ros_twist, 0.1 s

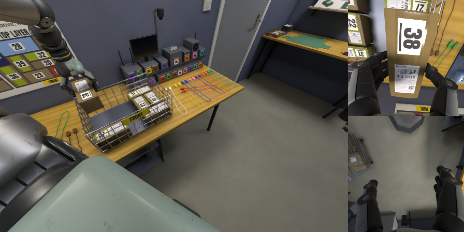R 441 -308 393, -1 1 -100, 48 88 0, 126, tips 0 -75 145, 23 74 147, 0 74 147, -23 74 147. L 344 635 257, 1 0 -100, -91 41 0, 72, tips 0 47 145, 23 -43 147, 0 -43 147, -23 -43 147. Base. Head 29 49. Camera 127 35 615, 58 32 -75, 48 -88 0

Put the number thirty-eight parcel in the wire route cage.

right_twist: {linear: {x: 0.000, y: 0.000, z: 0.000}, angular: {x: 0.00, y: 0.00, z: 0.00}}
right_gripper: {position: 0.126}
right_thumb: {thumb_x: 0.000, thumb_y: 0.000, thumb_z: 0.000}
right_index: {index_x: 0.000, index_y: 0.000, index_z: 0.000}
right_middle: {middle_x: 0.000, middle_y: 0.000, middle_z: 0.000}
right_ring: {ring_x: 0.000, ring_y: 0.000, ring_z: 0.000}
left_twist: {linear: {x: 0.000, y: 0.000, z: 0.000}, angular: {x: 0.00, y: 0.00, z: 0.00}}
left_gripper: {position: 0.058}
left_thumb: {thumb_x: 0.000, thumb_y: 0.000, thumb_z: 0.000}
left_index: {index_x: 0.000, index_y: 0.000, index_z: 0.000}
left_middle: {middle_x: 0.000, middle_y: 0.000, middle_z: 0.000}
left_ring: {ring_x: 0.000, ring_y: 0.000, ring_z: 0.000}
cmd_vel: {linear: {x: 0.024, y: -0.024}, angular: {z: -0.06}}
head: {pan: 0.00, tilt: 0.00}
